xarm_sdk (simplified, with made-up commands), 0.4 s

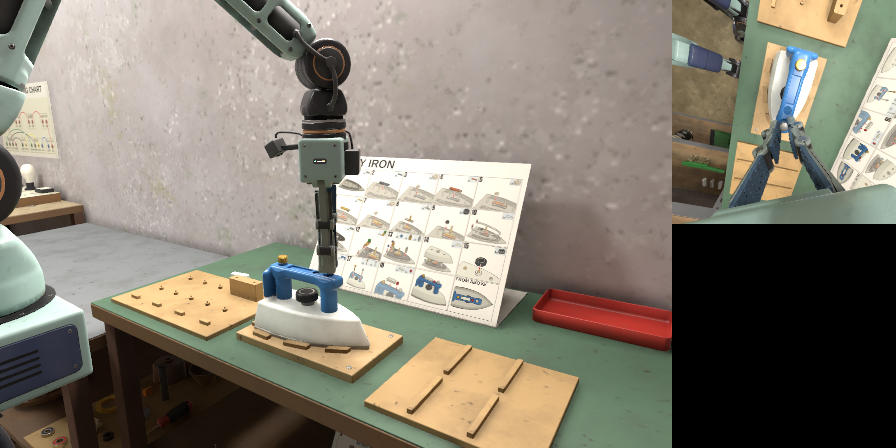R 428 -180 987, 1 0 -100, 85 53 1, 13. Base. Camera -101 -629 1204, 75 62 -23, 63 -78 -2
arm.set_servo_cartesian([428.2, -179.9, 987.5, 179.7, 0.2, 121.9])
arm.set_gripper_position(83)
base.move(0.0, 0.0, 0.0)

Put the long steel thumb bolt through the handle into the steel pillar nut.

arm.set_servo_cartesian([428.2, -178.4, 986.5, 179.3, 0.0, 87.1])
arm.set_gripper_position(0)
